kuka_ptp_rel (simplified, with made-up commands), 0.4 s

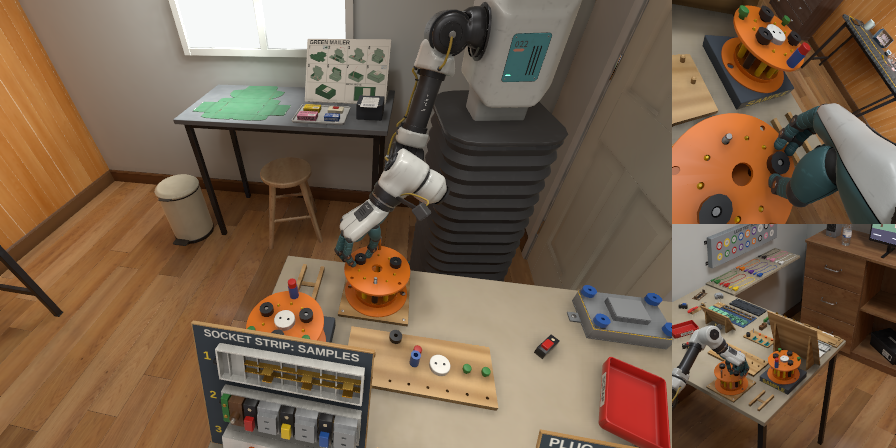R joints 11 15 107 -19 -100 59, 428 -393 111, 0 0 -100, 41 -91 0, 28, tips 12 25 124, 24 67 125, 6 69 125, -10 43 56, -22 42 51. Torso joints 387. Base. Camera 978 -398 685, -76 -6 -65, -5 100 -4

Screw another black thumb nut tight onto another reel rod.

PTP_REL {A1 -12.38, A2 21.46, A3 9.22, A4 34.12, A5 20.17, A6 -20.42}
GRIP(30.6)
SET_thumb({thumb_x 1.7, thumb_y -1.9, thumb_z 0.0})
SET_index({index_x -0.1, index_y 1.1, index_z 0.0})
SET_ring({ring_x 0.1, ring_y -1.3, ring_z 4.2})
SET_little({little_x -0.1, little_y -0.1, little_z 2.8})
